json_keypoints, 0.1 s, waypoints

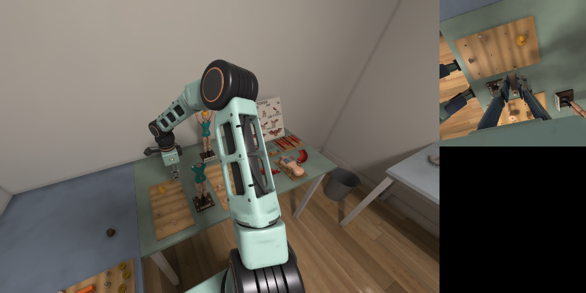R 546 82 159, 2 -1 -100, 100 0 2, 18. Base. Camera -3 100 765, 70 -32 -64, -41 -91 0
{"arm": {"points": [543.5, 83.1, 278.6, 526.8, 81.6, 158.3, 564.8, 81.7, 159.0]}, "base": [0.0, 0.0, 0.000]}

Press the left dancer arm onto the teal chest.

{"arm": {"points": [526.9, 56.9, 364.6, 517.5, 55.2, 244.6, 538.0, 55.5, 244.7]}, "base": [0.2, 0.0, 0.000]}
